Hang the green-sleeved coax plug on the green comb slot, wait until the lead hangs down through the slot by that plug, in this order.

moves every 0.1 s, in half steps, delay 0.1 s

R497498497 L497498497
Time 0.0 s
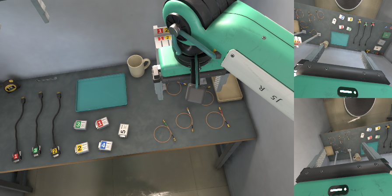C561 R510610314500600501401500489110e572573247 L414598360500600499401500490110e339578316

R497502497 L497502497
R497508497e499508502 L499508496e502512501
R499520496e499520502 L499520496e502524501
R499530496e499532502 L497530497e504534501
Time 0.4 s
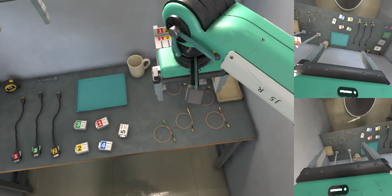C561 R509612314500600501401500489110e572573247 L414599360500600499401500490110e339579316

R499538496e499540504 L497540497e502542501
R497548497e501544504 L497548497e501548502
R497550497e502546506 L497550497e499550504
R498546499e501542504 L497544497e501546502
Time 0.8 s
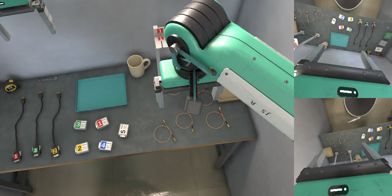C561 R510621314500600500401500489110e572582247 L414609360500600499401500490110e339587316

R498540499e499540502 L497540497e502544501
R497540497e499540502 L497540497e502544501
R499540496e499542504 L497542497e502544501
R499538496e499542502 L499540496e502544501
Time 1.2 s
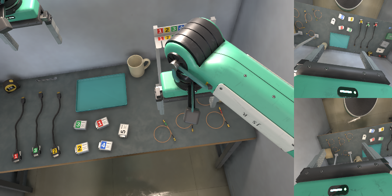C561 R509630314500600500401500489110e572591248 L413618360500600499401500490110e339596316

R497540497e499542502 L499542496e502546501
R497542497e499542502 L497542497e502546501
R497542497e499542502 L497542497e502544501
R498542499e499542502 L498542499e502544501
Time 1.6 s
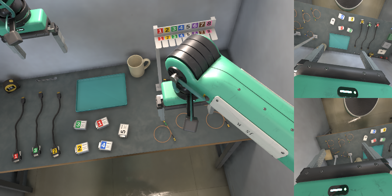C561 R509639314500600501401500489110e572600248 L413627360500600499401500490110e339605316

R499542498e499542504 L499542498e502546501
R499542498e499542504 L497542497e502546501
R497540497e499542502 L497540497e502546501
R497542497e499542502 L497542497e502546501
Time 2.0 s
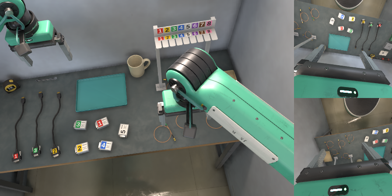C561 R510648314500600500401500489110e572609248 L413636360500600499401500490110e339614316

R497540497e499542502 L499540496e502544501
R499540496e499542502 L499542496e502544501
R499540496e499542502 L497540497e502544501
R499542496e499542502 L497542497e502546501
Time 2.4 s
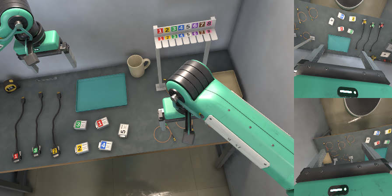C561 R510657314500600501401500489110e572618248 L414645360500600499401500490110e339623316

R498536499e497540503 L498536499e504542501
R498528499e494534502 L498528499e508538500
R497516497e496522501 L499516496e506526500
R497506497 L499506496
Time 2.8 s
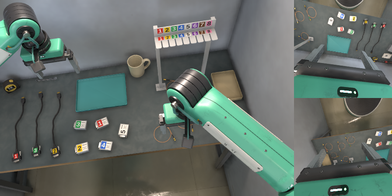C561 R510665314500600501401500489110e572626247 L413652360500600499401500490110e339632316

L499500496
R499500496
hold
hold
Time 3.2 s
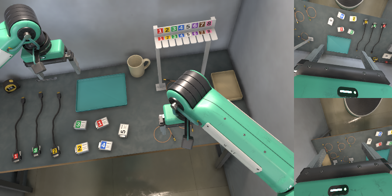C561 R510665314500600501401500489110e572628247 L413653360500600499401500490110e340633316

R488516510500498500500
R477536521500494500490
R468558539500490500500
R465572552502486501485
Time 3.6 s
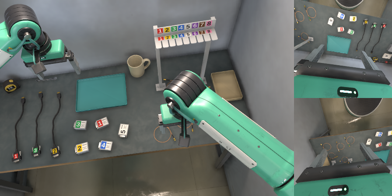C561 R507670317500600500401500486100e571627250 L414653360500600499401500490110e340633316

R468582560503484503500
R472584560503482503482
R476586561502482501500
R480586560502482501484
